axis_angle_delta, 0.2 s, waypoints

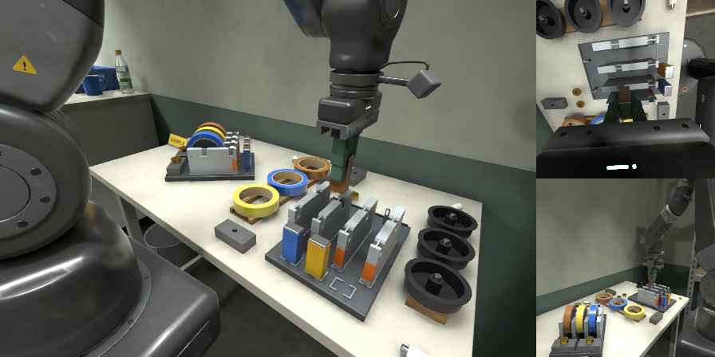R 400 -194 153, 3 0 -100, -99 15 -3, 17. Base. Camera 21 -290 331, 75 47 -46, 54 -84 1

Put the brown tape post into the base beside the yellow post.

position: -4.9 -2.7 0.4; rotation: -0.21 0.89 0.41 1.1; gripper: 0.0
